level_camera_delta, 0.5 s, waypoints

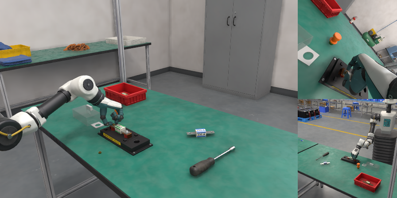R -163 470 955, 11 99 -13, 77 -1 64, 3, tips 18 34 106, 19 61 108, 6 44 71, -10 41 62, -22 40 57. Base. Camera 513, -1 35 94, 100 4 0

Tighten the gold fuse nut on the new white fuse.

R501501503486382515497t500504501i500494499m500500503r500499504l500500503 B500500500
